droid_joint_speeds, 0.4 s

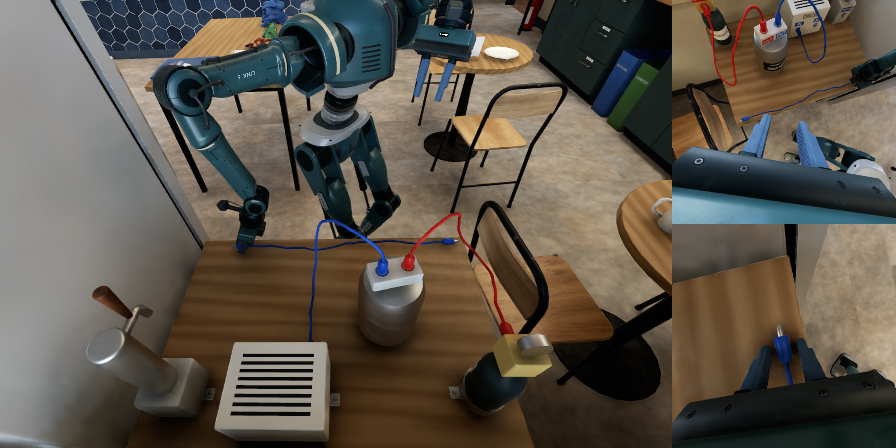R joints 40 101 -120 113 -136 42 3, 6 -541 756, -33 -25 -91, -63 77 1, 36. L joints 133 2 -106 95 -46 48 -2, 353 -167 1181, 6 -48 -88, -99 -13 0, 36. Torso joints 435. Base. Camera 618 -795 1487, -44 50 -74, 78 63 -4

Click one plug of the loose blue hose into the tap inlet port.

[0.00, -0.01, 0.00, 0.00, 0.00, 0.00, 0.01, 1.00, 0.00, 0.00, 0.00, 0.00, 0.00, 0.00, 0.00, 0.67, 0.000, 0.000, 0.000, 0.000]
